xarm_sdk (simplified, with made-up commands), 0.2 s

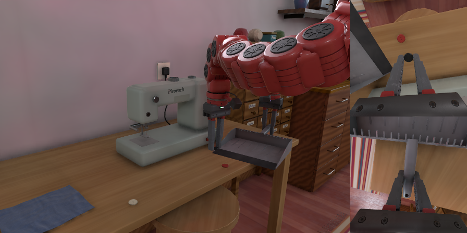R 548 -171 34, 0 0 -100, 95 31 0, 19. L 504 163 64, 0 1 -100, 0 100 1, 21. Camera -76 739 391, 78 -56 -28, -58 -81 1
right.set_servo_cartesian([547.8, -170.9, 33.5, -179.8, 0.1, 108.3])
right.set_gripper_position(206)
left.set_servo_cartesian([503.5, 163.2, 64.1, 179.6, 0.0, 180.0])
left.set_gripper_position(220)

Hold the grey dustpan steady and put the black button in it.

right.set_servo_cartesian([547.8, -170.8, 33.3, -179.9, 0.0, 108.3])
right.set_gripper_position(122)
left.set_servo_cartesian([501.5, 86.5, 63.3, 179.9, 0.0, 180.0])
left.set_gripper_position(129)
